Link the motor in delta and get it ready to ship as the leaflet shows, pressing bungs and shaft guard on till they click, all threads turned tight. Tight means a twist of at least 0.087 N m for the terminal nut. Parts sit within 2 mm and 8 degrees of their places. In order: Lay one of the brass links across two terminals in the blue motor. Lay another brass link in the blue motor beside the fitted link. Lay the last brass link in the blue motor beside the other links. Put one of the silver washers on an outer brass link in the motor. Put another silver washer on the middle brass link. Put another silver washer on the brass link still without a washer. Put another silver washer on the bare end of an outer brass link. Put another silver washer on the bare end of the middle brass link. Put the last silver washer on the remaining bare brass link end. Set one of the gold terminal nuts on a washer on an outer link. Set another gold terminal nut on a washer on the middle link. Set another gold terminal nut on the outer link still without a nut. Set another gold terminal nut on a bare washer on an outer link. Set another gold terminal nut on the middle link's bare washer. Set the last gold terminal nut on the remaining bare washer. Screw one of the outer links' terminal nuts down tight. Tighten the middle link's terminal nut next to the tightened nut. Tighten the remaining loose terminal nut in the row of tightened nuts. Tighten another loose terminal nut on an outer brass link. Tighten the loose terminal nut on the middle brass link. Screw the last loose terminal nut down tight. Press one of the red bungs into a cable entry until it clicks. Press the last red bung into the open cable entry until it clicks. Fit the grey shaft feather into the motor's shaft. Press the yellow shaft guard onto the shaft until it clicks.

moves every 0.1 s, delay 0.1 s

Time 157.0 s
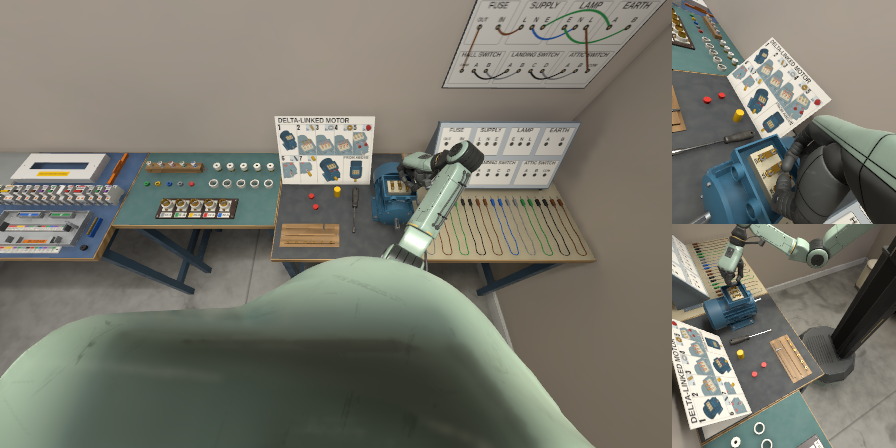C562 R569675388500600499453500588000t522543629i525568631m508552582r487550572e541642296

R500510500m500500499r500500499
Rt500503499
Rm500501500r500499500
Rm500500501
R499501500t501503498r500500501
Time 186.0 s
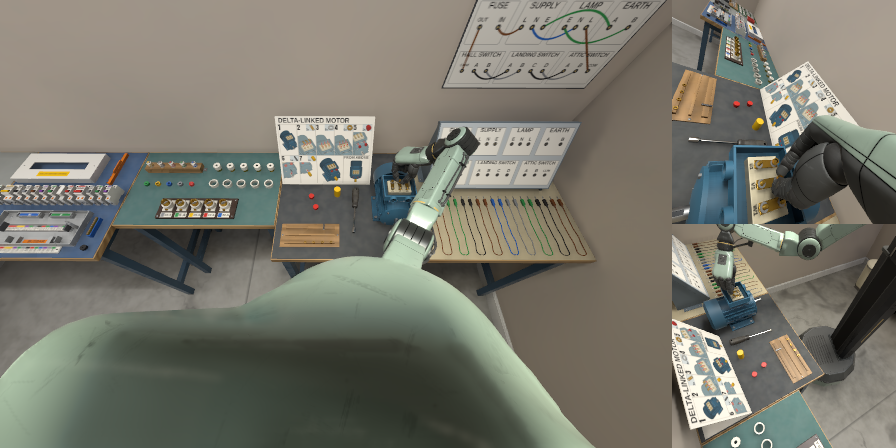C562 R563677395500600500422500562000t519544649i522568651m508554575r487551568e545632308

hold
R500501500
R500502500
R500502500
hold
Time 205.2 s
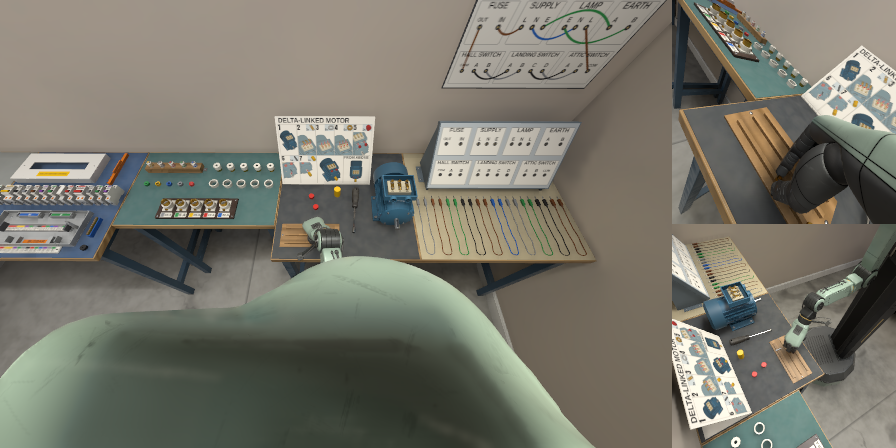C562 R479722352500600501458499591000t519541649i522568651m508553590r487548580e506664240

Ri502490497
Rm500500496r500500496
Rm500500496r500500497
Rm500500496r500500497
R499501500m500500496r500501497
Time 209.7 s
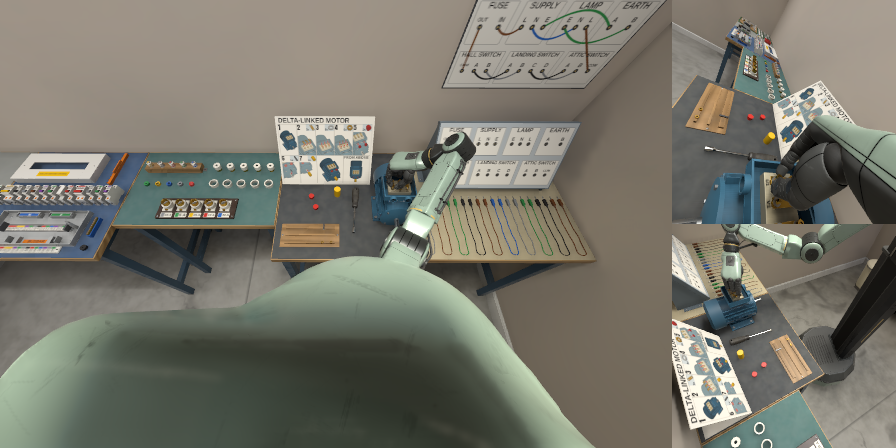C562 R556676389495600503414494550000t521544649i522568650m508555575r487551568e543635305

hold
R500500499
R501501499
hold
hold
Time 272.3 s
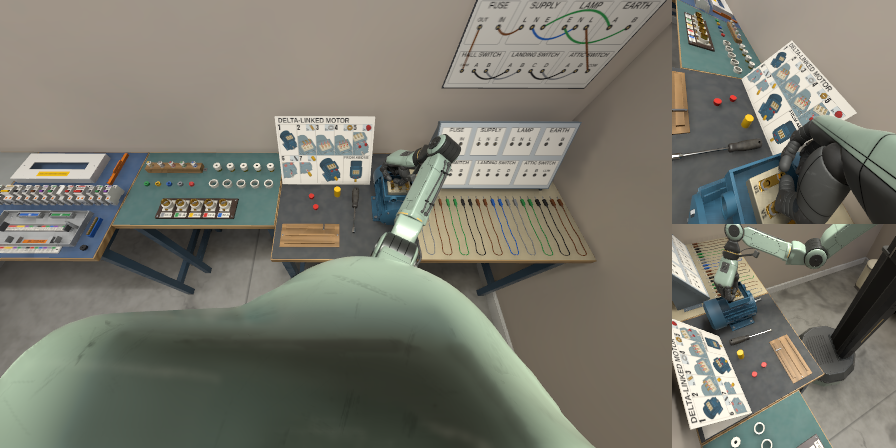C562 R556681396502600497439503579000t519544629i528566631m508553587r486549578e538639303

Rt505504498i498496498
Rt503499499i500501500
Rt502496499i500504500
Rt500495499i499505500
Rt497496500i501504500
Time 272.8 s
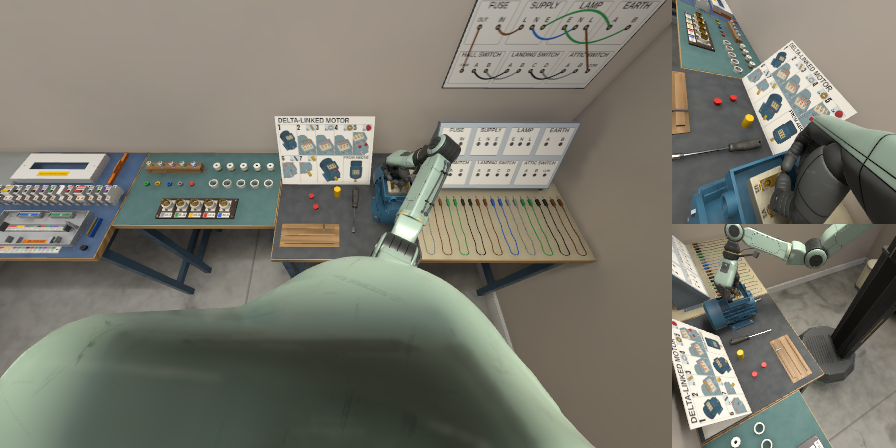C562 R556681396502600497439503579000t524542628i525569630m508553587r486549578e538639303

Rt493500500i506501500
Rt490504500i510497500
Rt490506500i509495500
Rt494506500i504494500
Rt499506500i499494499
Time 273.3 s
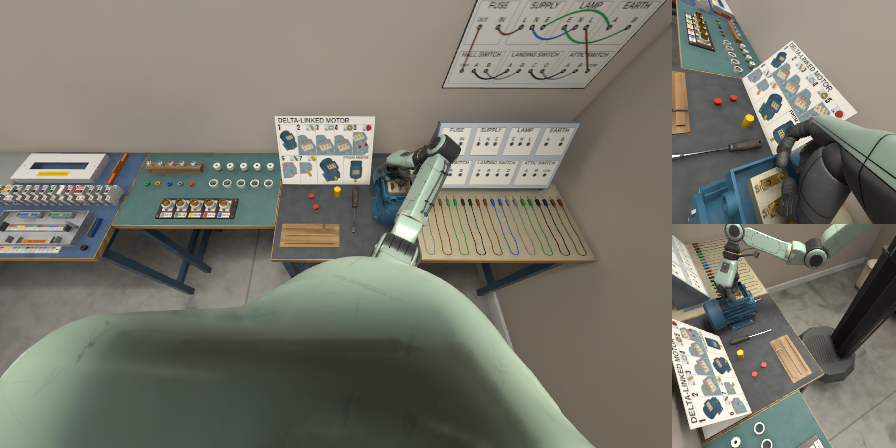C562 R556681396502600497439503579000t513544628i535568631m508553587r486549578e538639303

Rt504506500i496494499
Rt505505499i496494498
Rt505503500i497497499
Rt505502499
Rt506502499i497497498
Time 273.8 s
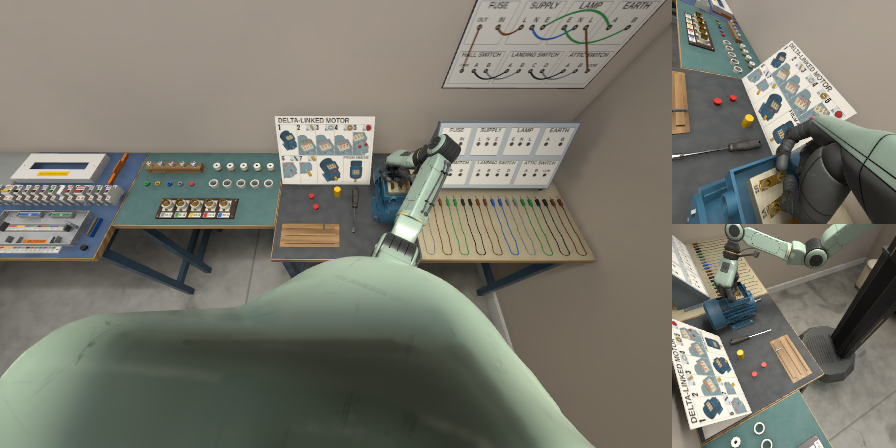C562 R556681396502600497439503579000t513547629i532564631m508553587r486549578e538639303

Rt507502498i496497497
Rt507503497i496498497
Rt507503497i496497497
Rt506504498i496497498
Rt506504498i498496498
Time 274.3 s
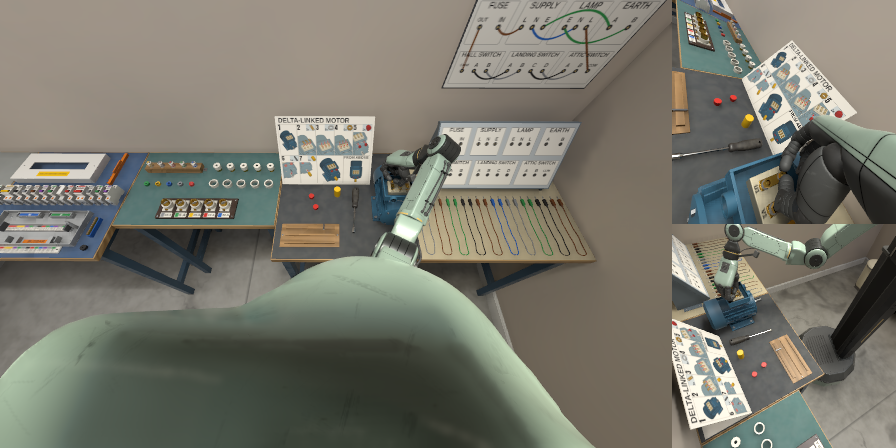C562 R556681396502600497439503579000t520544629i527567631m508553587r486549578e538639303

hold
Rt502498499i500503500
Rt501495499i499505500
Rt499495499i500505500
Rt495497500i504502500
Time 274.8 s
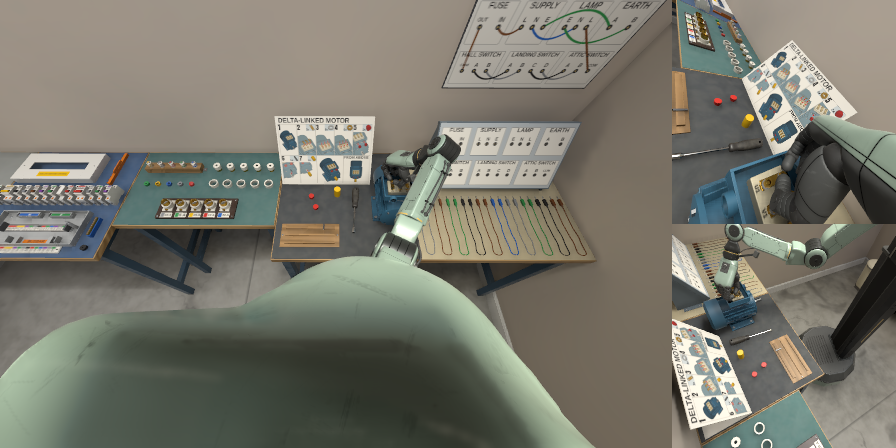C562 R556681396502600497439503579002t523541628i524570631m508553587r486549578e538639303

Rt490502500i508498500
Rt489505500i510495500
Rt492506500
Rt498506500i502495499
Rt502506500i497494499
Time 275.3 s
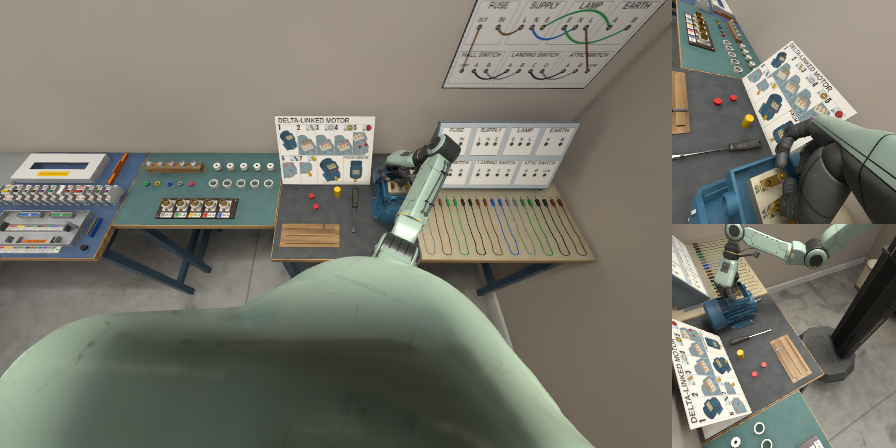C562 R556681396502600497439503579000t512545628i535567631m508553587r486549578e538640303

Rt505506499i495493498
Rt505504500i496496499
Rt505503499
Rt505503499i497497498
Rt506502498i497497498
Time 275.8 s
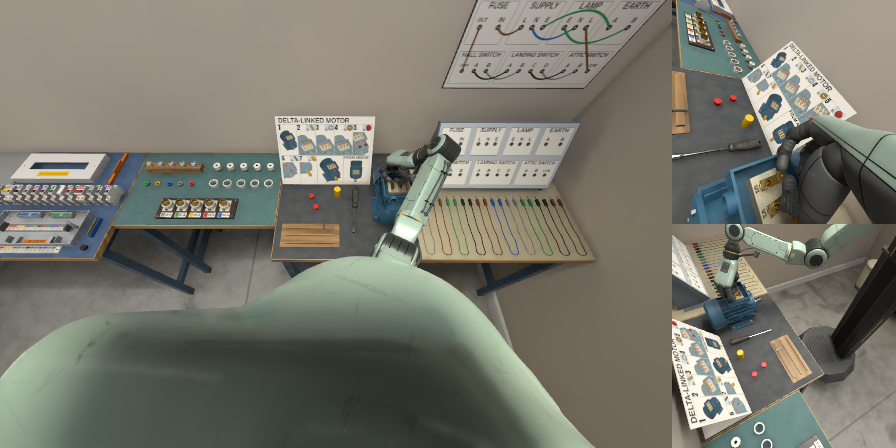C562 R557681396502600497439503579000t514547629i532565631m508553587r486549578e538639303

Rt507503497i496497497
Rt507503497i496497497
Rt506504497i496497497
Rt506504498
Ri499496498
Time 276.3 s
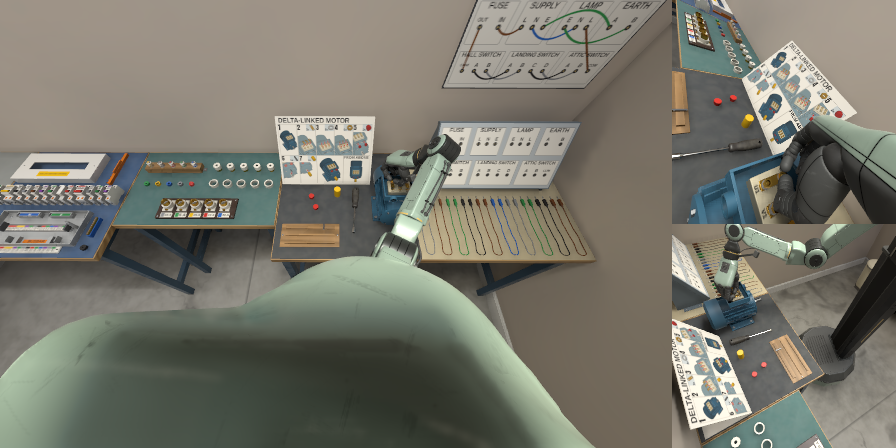C562 R556681396502600497439503579000t520544629i526567631m508553587r486549578e538639303

R500501500t502499499i499501500
Rt501496499i499505500
Rt500495499
Rt497496500i502504500
Rt492500500i507500500
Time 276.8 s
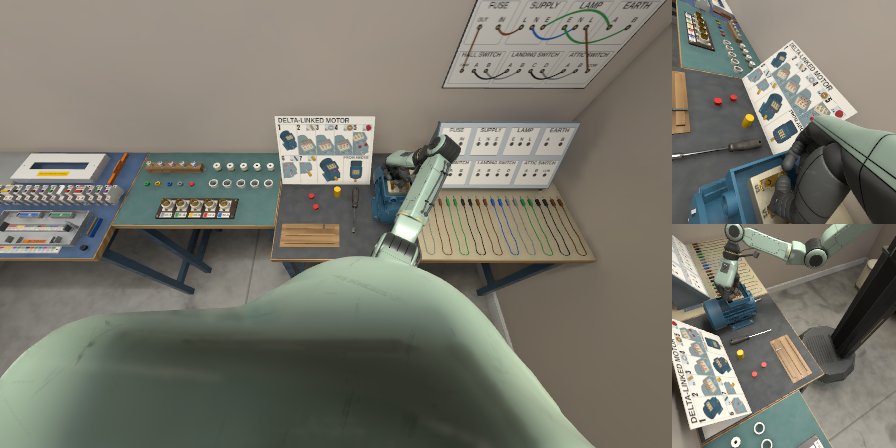C562 R556682396502600497439503579003t523540628i524571631m508553587r486549578e538639303

Rt489504500i510496500
Rt490506500i508495500
Rt496506500i503494500
Rt501506500i499494499
Rt504506499i496493498
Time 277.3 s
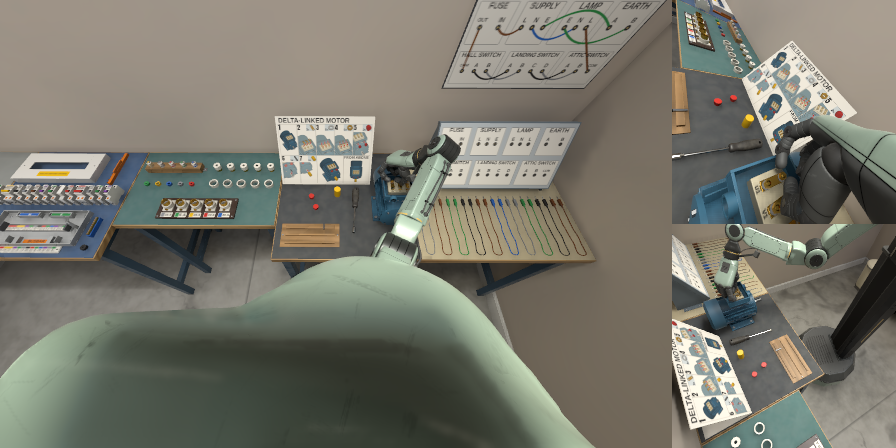C562 R556681396502600497439503579000t512546628i535566631m508553587r486549578e538640303

Rt505504500
Ri497497499
Rt505503499i497497498
Rt506502498i496498498
Rt507502498
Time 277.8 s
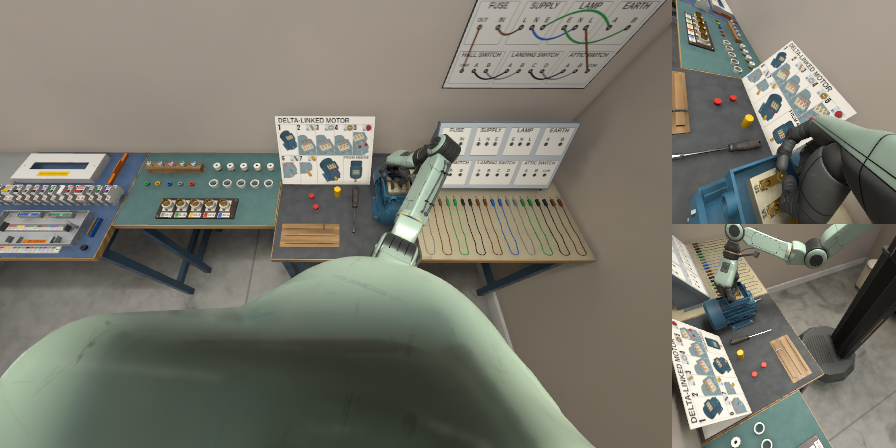C562 R557681396502600497439503579000t514547629i532565631m508553587r486549578e538639303

Rt507503497i496497497
Rt506503498i496497498
Rt506504498
Rt505504498
Rt503500500i499501500
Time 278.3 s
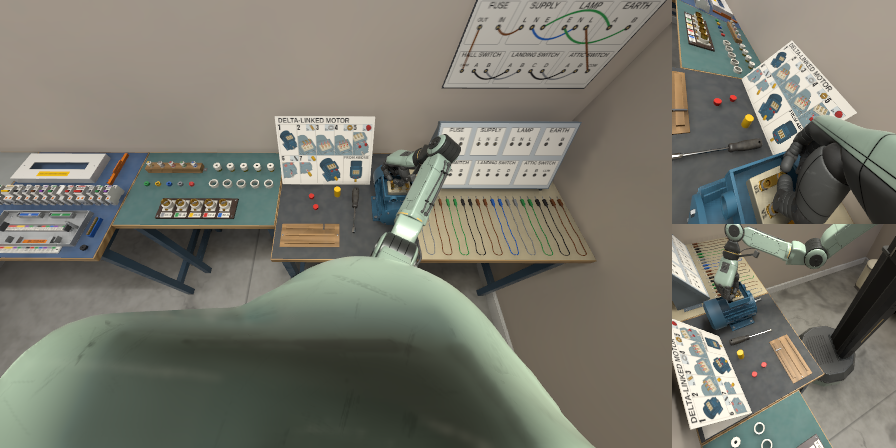C562 R556681396502600497439503579000t521544629i525567631m508553587r486549578e538639303

Rt502497499i499504500
Rt501495499i499506500
Rt499496500i501504500
Rt494499500i505501500
Rt490503500i509497500
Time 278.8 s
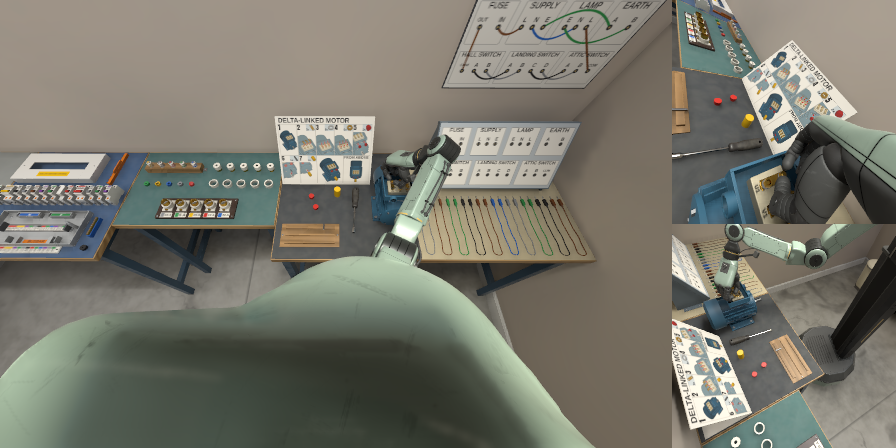C562 R556682396502600497439503579004t523540628i525572631m508553587r486549578e538639303

R500500500t489505500i510495500
Rt493506500i505495500
Rt498506500i500494499
Rt502506499i496494498
Rt505506499i496494498
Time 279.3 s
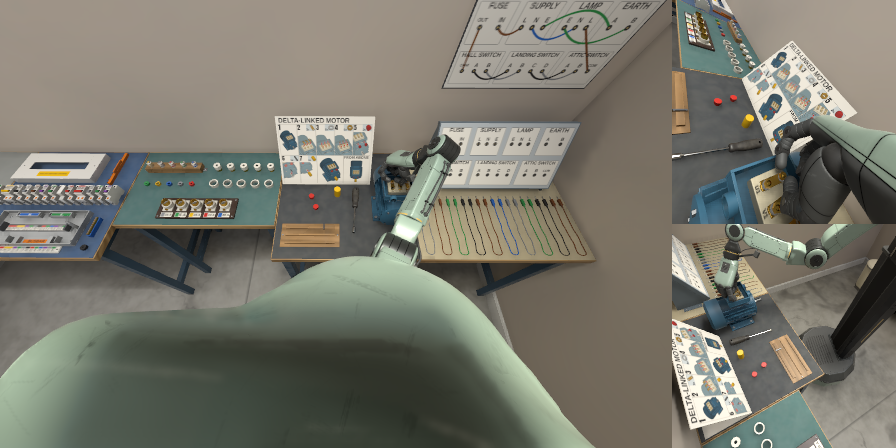C562 R556681396502600497439503579000t512547628i534565630m508553587r486549578e538640303

R500501501500500500500t505503499
Ri497497499
Rt505503498
Rt506503498i496498498
Rt507503498i496498498
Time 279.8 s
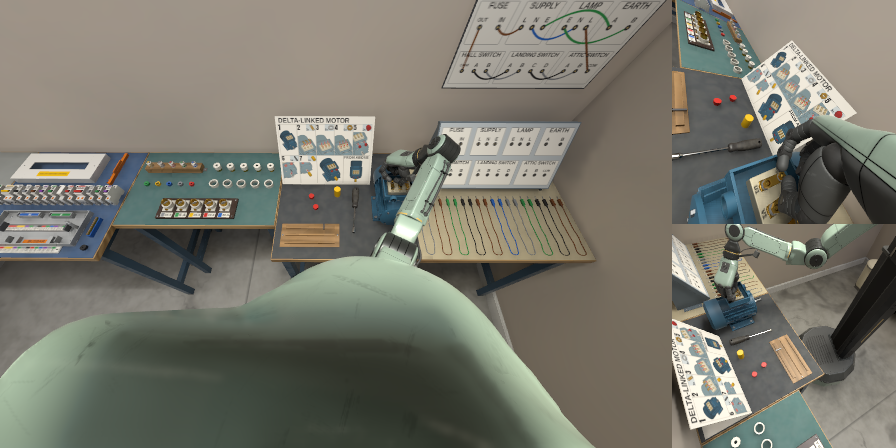C562 R556681396502600497439503579000t515545629i531565631m508553587r486549578e538639303

Rt507503497i496498497
Rt506504497i496497497
R500501499t506504497i498497498
hold
Rt502498499i499502500
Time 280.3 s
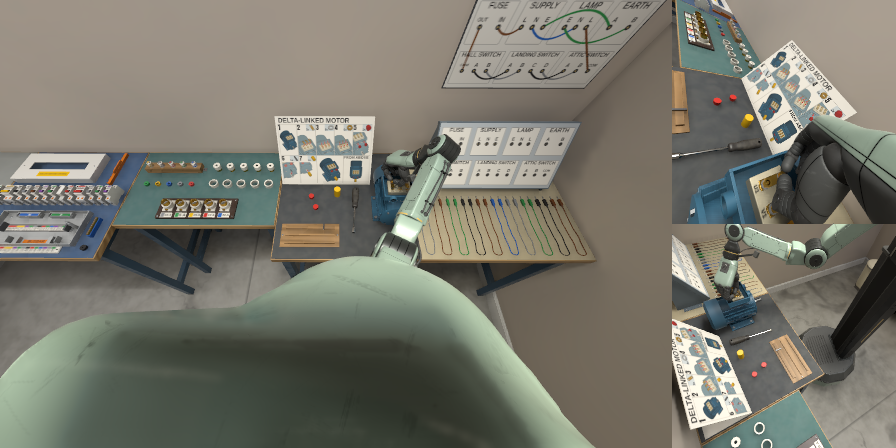C562 R557681396502600497439503579000t522544629i525567630m508553587r486549578e538639303

Rt501496499i499505500
Rt499495500
Rt495497500i503503500
Rt491501500i508499500
Rt489504500i510496500
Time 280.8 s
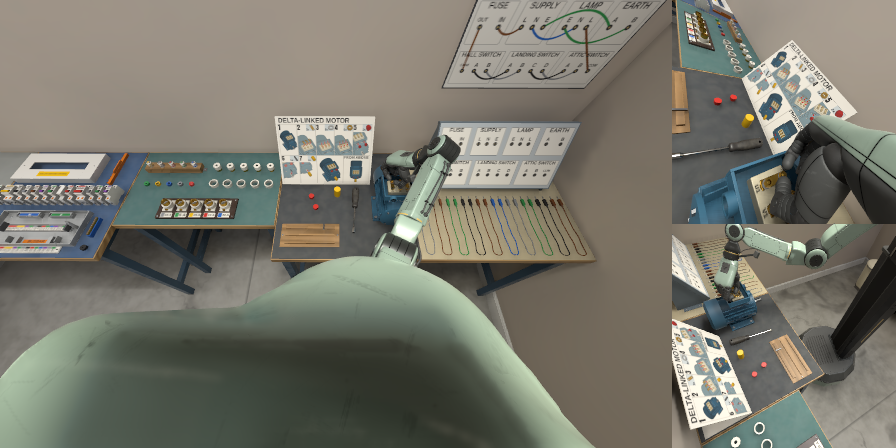C562 R556682396502600497439503579004t521539628i526572630m508553587r486549578e538640303

Rt492506500i508495500
Rt497506500i503495500
Rt501506500i498494499
Rt504506499i495493498
Rt505504500
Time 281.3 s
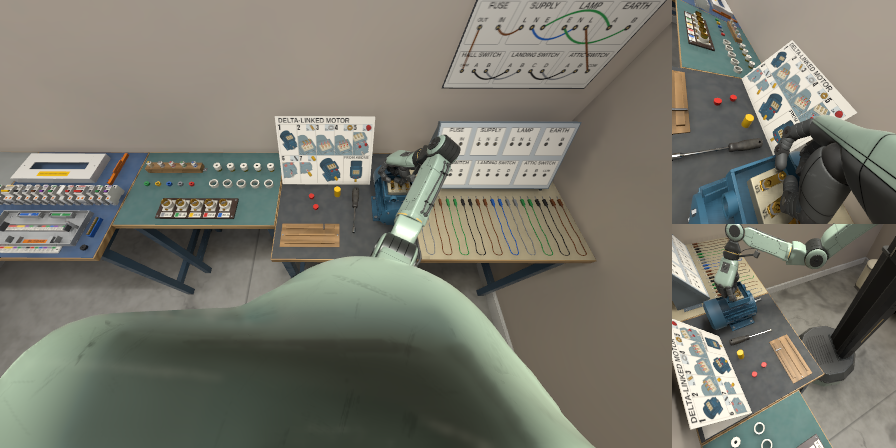C562 R557681396502600497439503579000t513547628i534564630m508553587r486549578e538640303

Ri497497499
Rt505503499i497497498
Rt506502498i496497498
Rt507502498i496497498
Rt507503497i496497497
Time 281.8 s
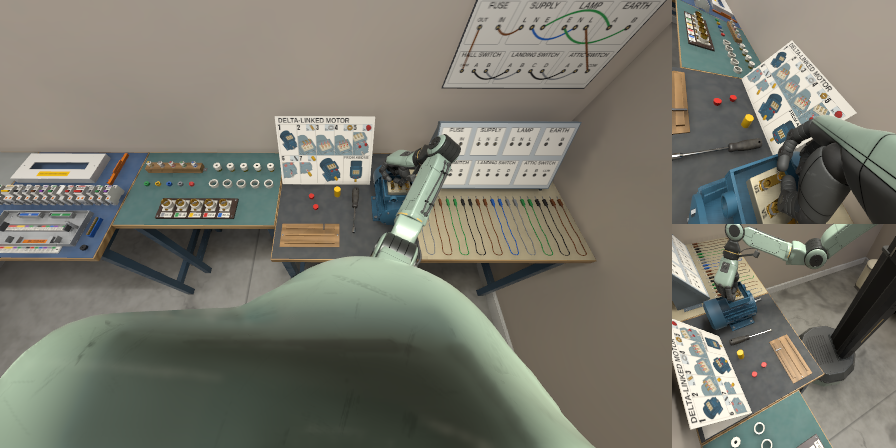C562 R557681396502600497439503579000t516545629i530566632m508553587r486549578e538640303

Rt506504497i496497497
Rt505504497
R500501500t505504498
Rt502499499i499501500
Rt502496499i500504500
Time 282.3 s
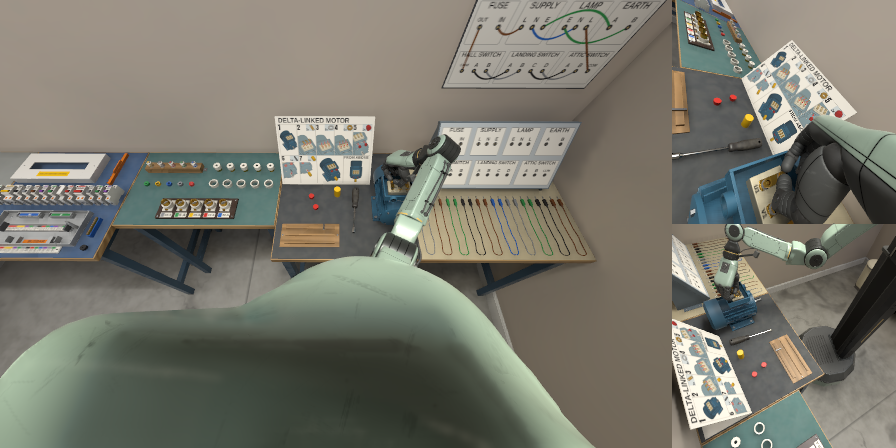C562 R557681396502600497439503579000t522543629i525567630m508553587r486549578e538639303

Rt501495499i500505500
Rt498496500i502504500
Rt493500500i506501500
Rt489503500i509497500
Rt489506500i508495500
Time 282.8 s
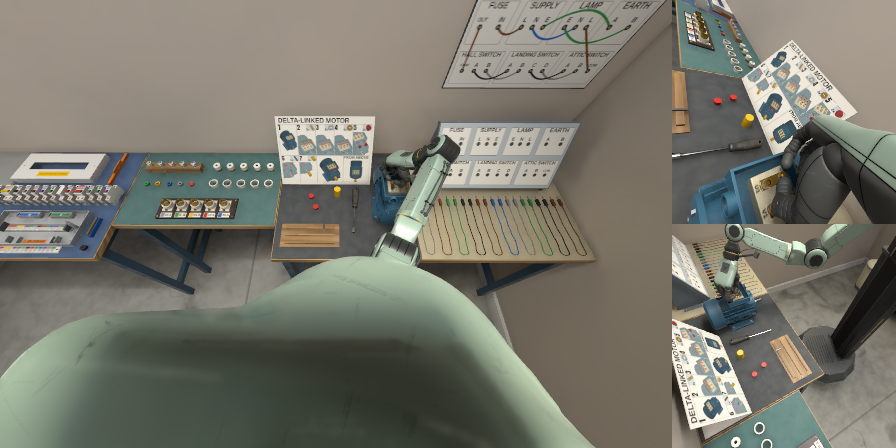C562 R556682396502600497439503579003t519540628i529571631m508553587r486549578e538640303

Rt494506500i504495500
Rt499506500i499494499
Rt503506500i496493499
Rt505506499i496494498
Rt505503500i497497499
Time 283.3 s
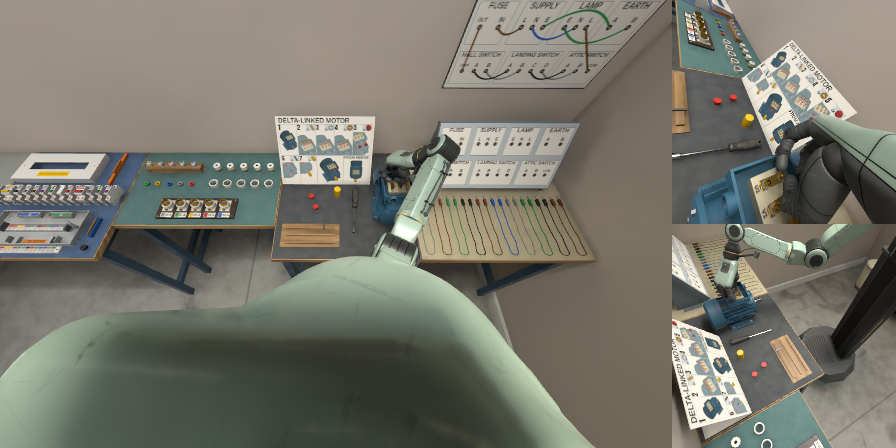C562 R556681396502600497439503579000t513547628i533564631m508553587r486549578e537640303

hold
Rt506502499i497497498
Rt507502498i497497498
Rt507503497i496497497
Rt507503497i496497497
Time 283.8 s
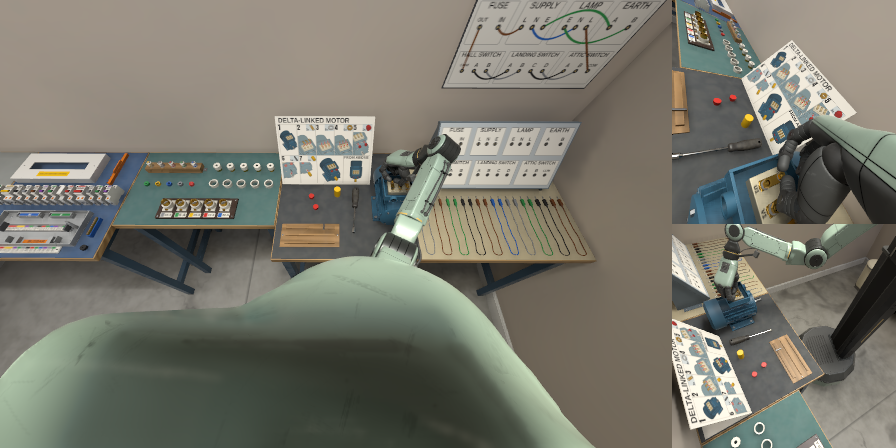C562 R556681396502600497439503579000t517545629i530565631m508553587r486549578e538639303

Rt506504497i496497497
Rt506504498i498497498
hold
Rt502498499i500503500
Rt500495499i499505500
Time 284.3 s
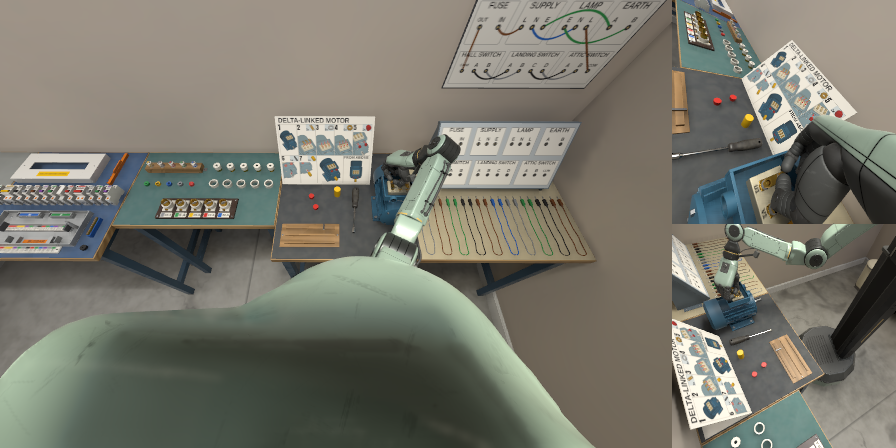C562 R556681396502600497439503579000t523543629i525567631m508553587r486549578e538639303

Rt499495499i500505500
R500500500t495498500i504503500
Rt490502500i508499500
Rt489505500i510495500
Rt492506500i506494500
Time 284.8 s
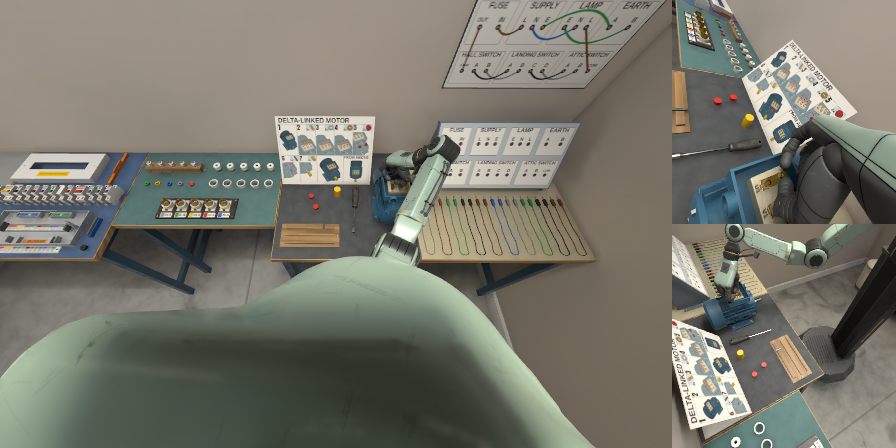C562 R556682396502600497439503579002t516541628i531571631m508553587r486549578e538640303

Rt498506500i502494499
Rt502506500i497494499
Rt504506499i495494498
Rt504504500i496496499
Rt504503499
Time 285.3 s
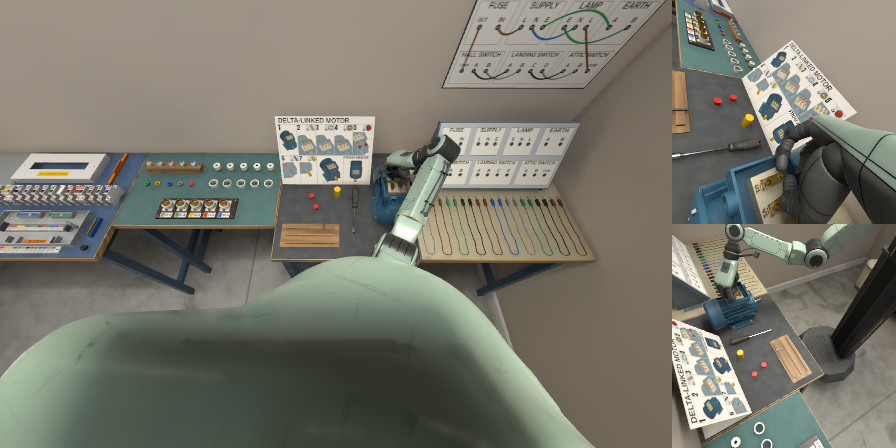C562 R556681396502600497439503579000t513547628i532564631m508553587r486549578e537640303

Rt505503499i497497498
Rt506503498i497497498
Rt507503498i496497498
Rt507503497i496497497
Rt506503497i496497497
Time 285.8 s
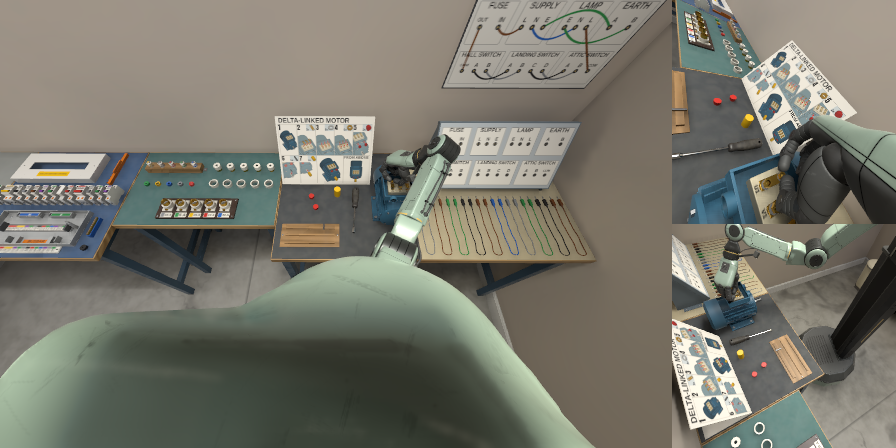C562 R556681396502600497439503579000t518545629i528566631m508553587r486549578e538640303

Rt506504497
Ri499496498
Rt502499499i499502500
Rt501496499i499505500
Rt500495500
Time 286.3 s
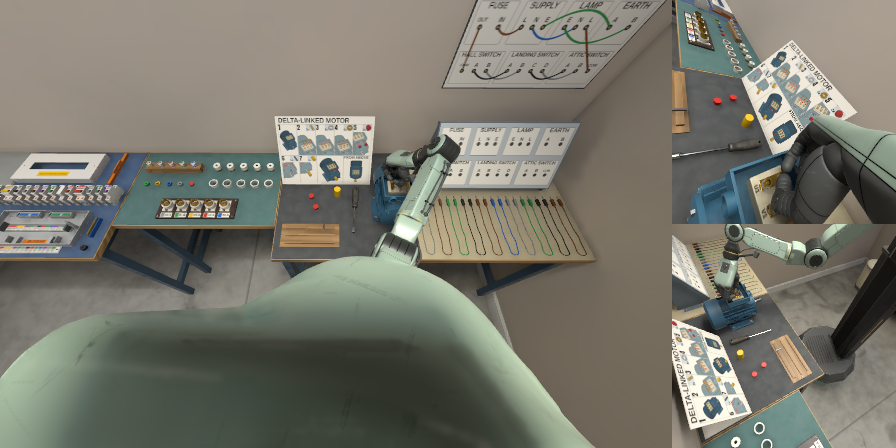C562 R556681396502600497439503579000t523543628i525567630m508553587r486549578e538639303

Rt497496500i503503500
Rt492500500i507500500
Rt489504500i510496500
Rt490505500i508495500
Rt496506500i503495500
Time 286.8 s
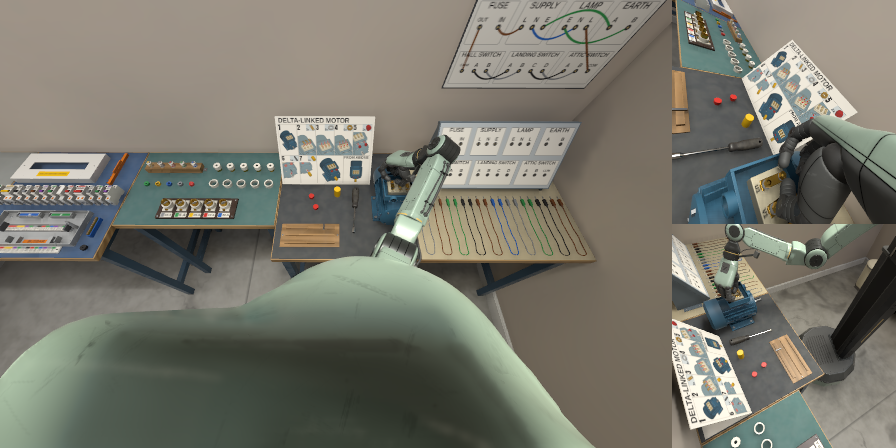C562 R556682396502600497439503579000t515542628i533569631m508553587r486549578e537640303

Rt500506500i498494499
Rt504506499i496493498
Rt505504500i496495499
hold
Rt505503499i497497498
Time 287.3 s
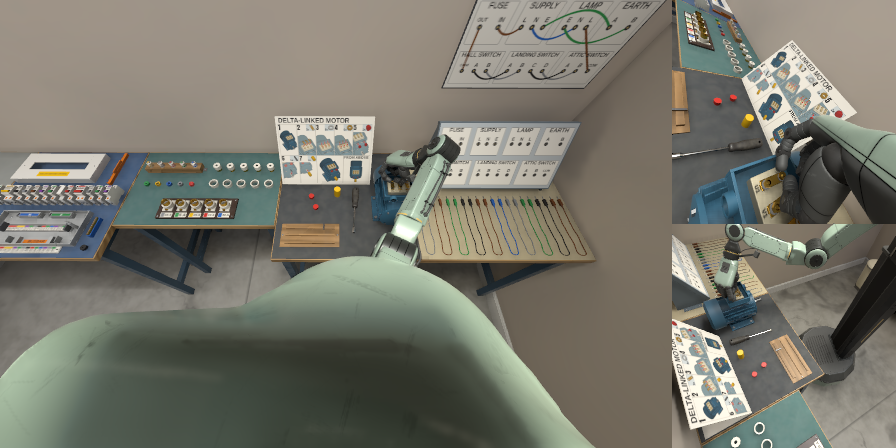C562 R556681396502600497439503579000t514547629i532564631m508553587r486549578e537640303

Rt506503498i497497497
Rt506503498i496497498
Rt507503498i496497498
Rt506503497i496497497
Rt506504497i497497497
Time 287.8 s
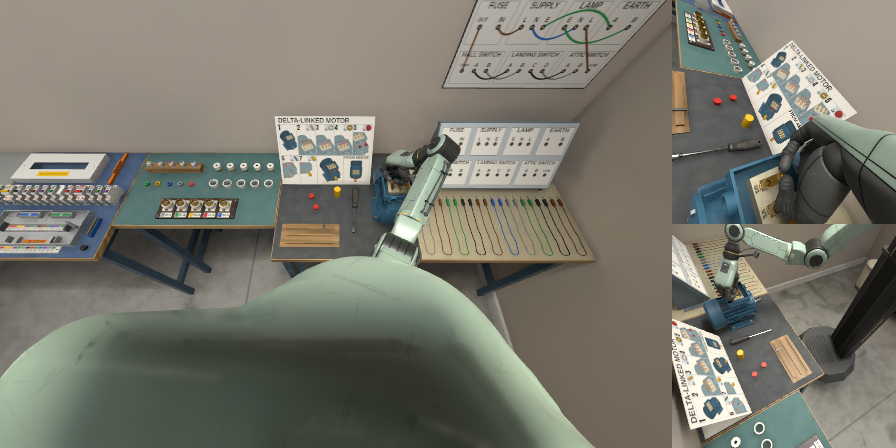C562 R556681396502600497439503579000t519544629i528566631m508553587r486549578e538640303

Rt505504497
Rt503500499i499501500
Rt502497499i500503500
Rt501495500i499505501
Rt498496500i501504500
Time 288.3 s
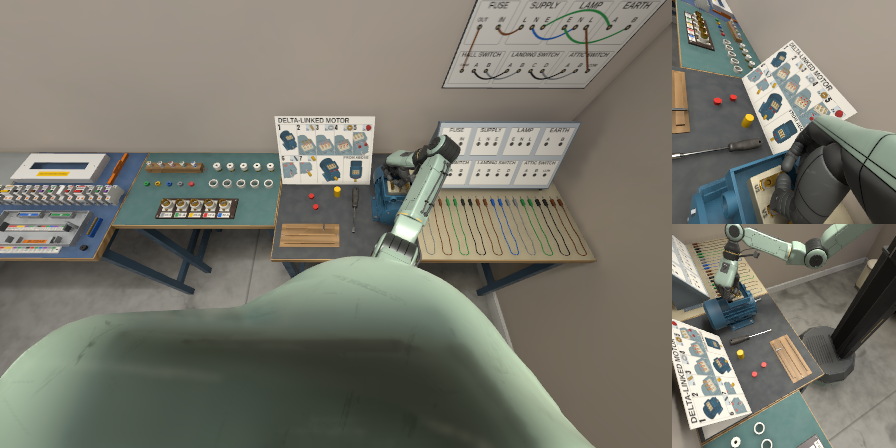C562 R556682396502600497439503579000t524542628i525569630m508553587r486549578e538640303

Rt494499500i505502500
Rt489502500i509498500
Rt489505500i510495500
Rt493506500i505494500
Rt498506500i500494499
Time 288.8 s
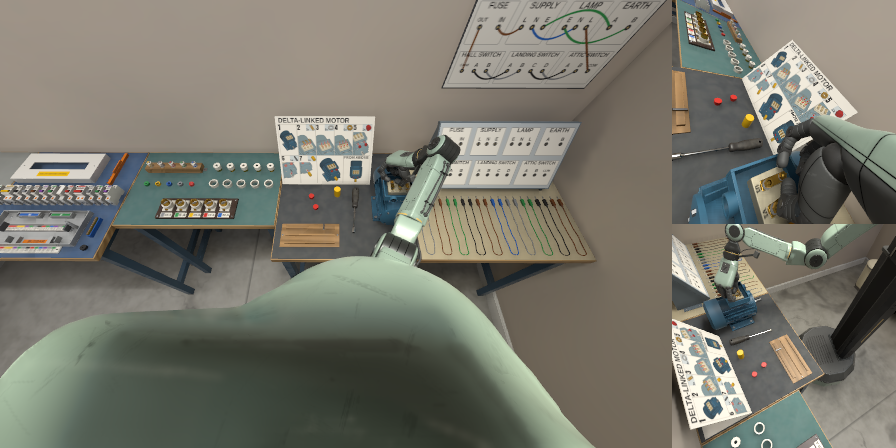C562 R556682396502600497439503579000t514543628i535568631m508553587r486549578e538640303

Rt502506499i496494498
Rt505506499i496494498
R500501501500500500500t505504499i497497499
Rt505503499i497497499
Ri497497498
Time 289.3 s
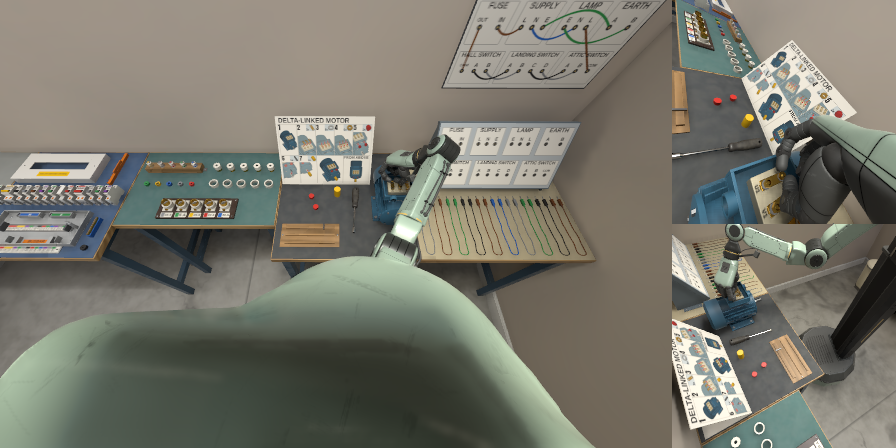C562 R556681396502600498439503579000t514547629i532564631m508553587r486549578e537640303

Rt506503498i496497498
Rt506503498i496498498
Rt507503497i496497497
Rt506504497i497497497
Rt506504497i498497498
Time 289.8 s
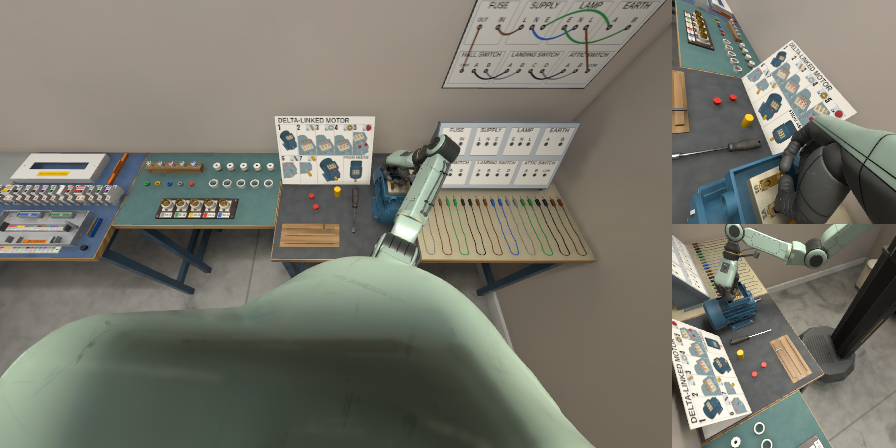C562 R556681396502600497439503579000t519544629i527566631m508553587r486549578e537640303

R500501499
Rt502499499i499502500
Rt501496499i499505500
R500501500t500495500
Rt496497500i503503500
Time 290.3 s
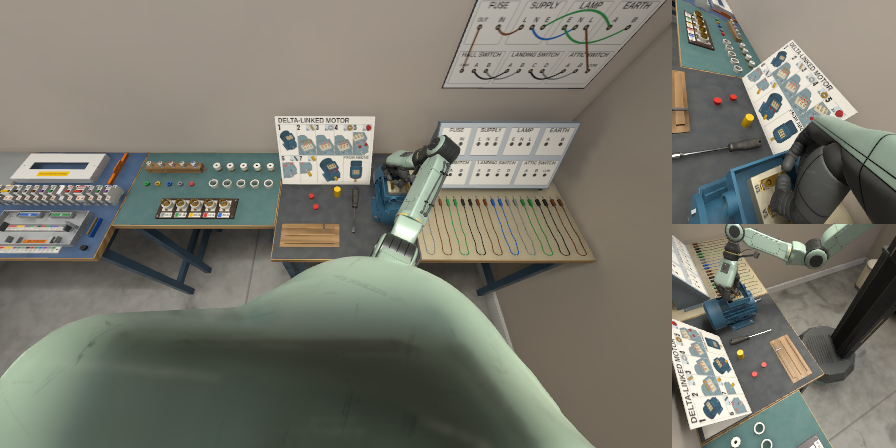C562 R556682396502600497439503579001t523542628i524570630m508553587r486549578e537640303

Rt491500500i508499500
Rt488504500i510496500
Rt491505500i507495500
Rt497506500i503495499
Rt501506500i498494499
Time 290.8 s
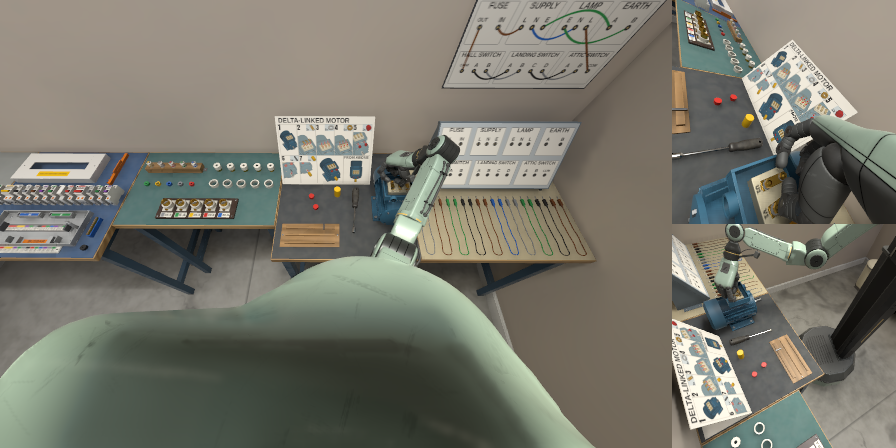C562 R556682396502600497439503579000t513544628i535567631m508553587r486549578e537640303

Rt504506500i496494499
Rt504504500i496495499
Rt504504499i497497499
Rt505503499i497497498
Rt506503498i497497498
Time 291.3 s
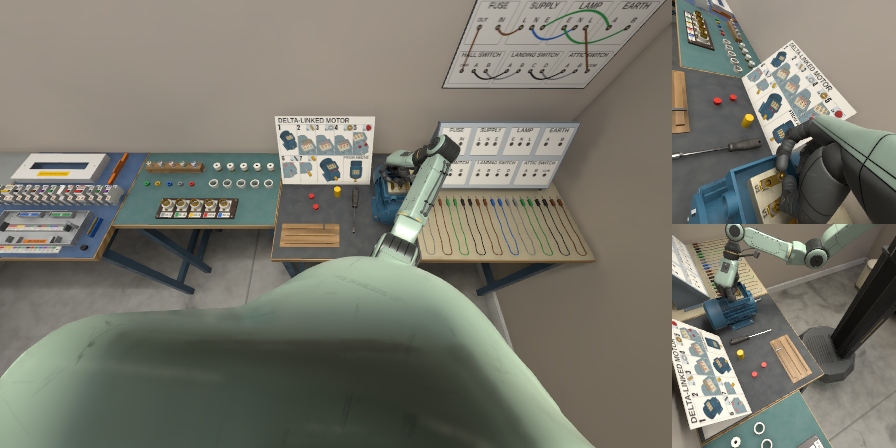C562 R557681396502600498439503579000t514546629i532564631m508553587r486549578e538640303

Rt506503498i496497498
Rt506503497i495497497
Rt506503497i496497497
Rt506504497i497497497
Rt506504498
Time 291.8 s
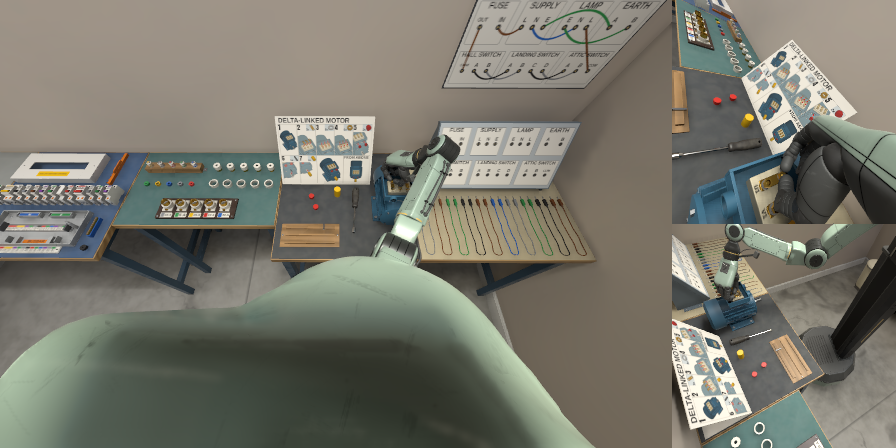C562 R557682396502600497439503579000t520544629i526567631m508553587r486549578e538640303

Rt503499500i499501500
Rt502496500i500504500
Rt500495500i499505500
Rt497496500i501504500
Rt493499500i506500500
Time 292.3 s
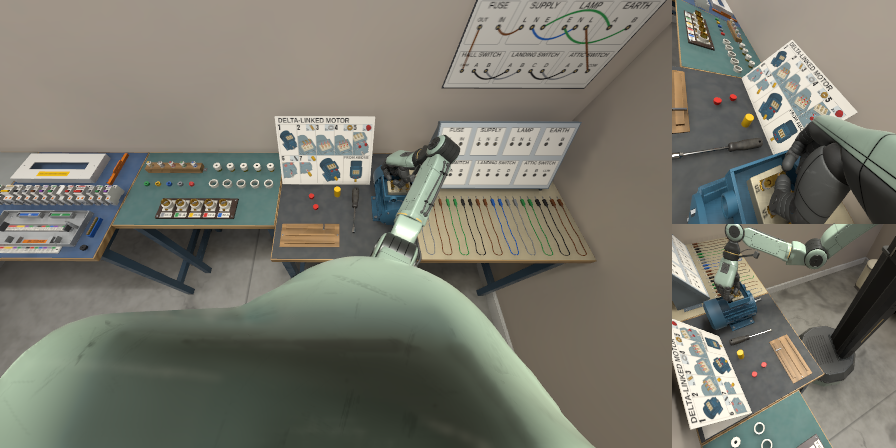C562 R556682396502600497439503579002t523541628i524571631m508553587r486549578e538640303

Rt489503500i510497500
Rt489505500i509495500
Rt494506500i504495500
Rt499506500i500494499
Rt503506499i496493498
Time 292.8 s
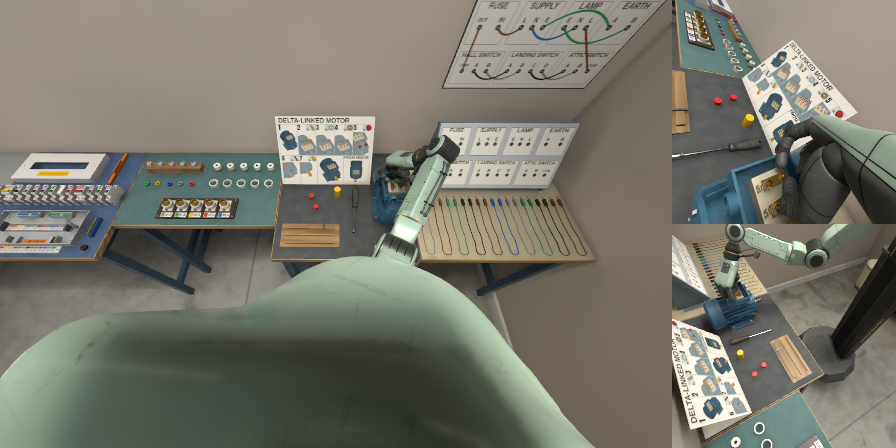C562 R556681396502600497439503579000t512546628i535566631m508553587r486549578e538640303

Rt504506499i496494498
Rt504504499i497497499
hold
Rt505503498i497498498
Rt505503497i496498498
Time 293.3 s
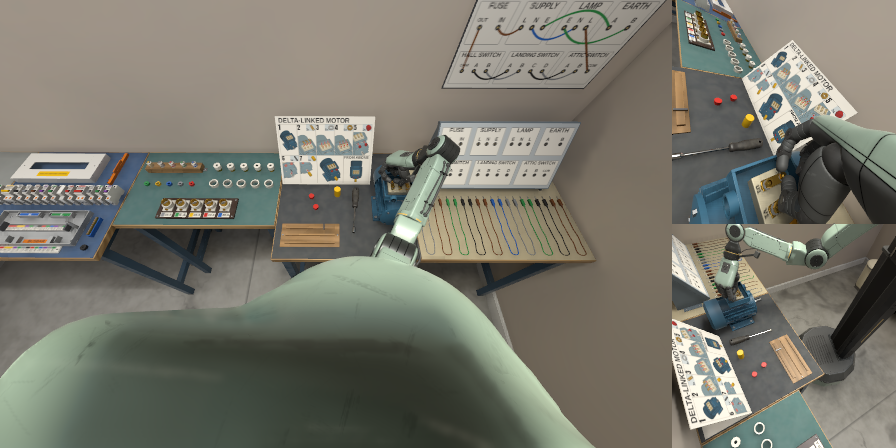C562 R556681396502600497439503579000t515546629i532564631m508553587r486549578e538640303

Rt506503497
Rt506503498i496498498
Rt506504498i496498498
hold
Rt505505498i499497499
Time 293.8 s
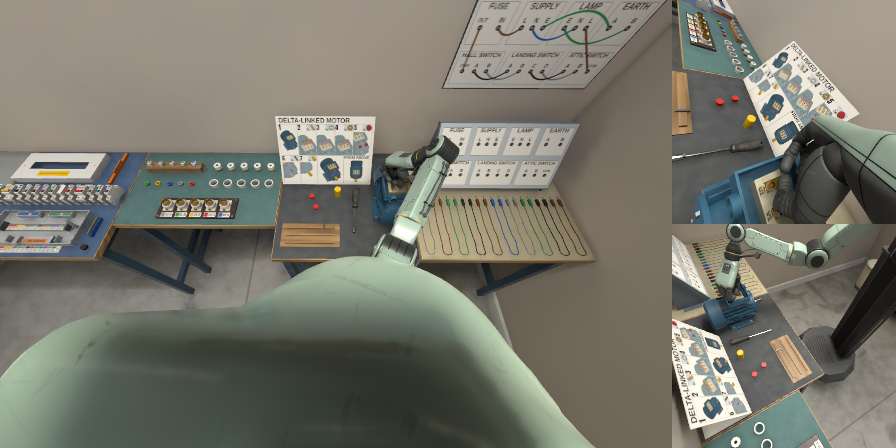C562 R556682395502600497438504579000t521543629i526566630m508553587r486549578e538640303

Rt502498499i499503500
Rt502496499i499506500
Rt500496499i500506500
Rt495498500i504503501
Rt490501500i509498500
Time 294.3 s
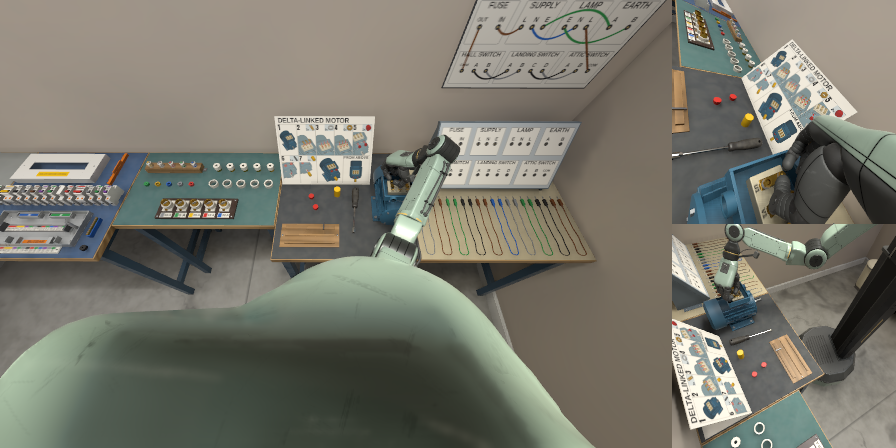C562 R556682396502600497439503579003t524540628i525572630m508553587r486549578e537640302

Rt488504500i510495500
Rt492505500i506494500
Rt497506500i501494499
R501501501t501506500i497494499
Rt504506499i496494498
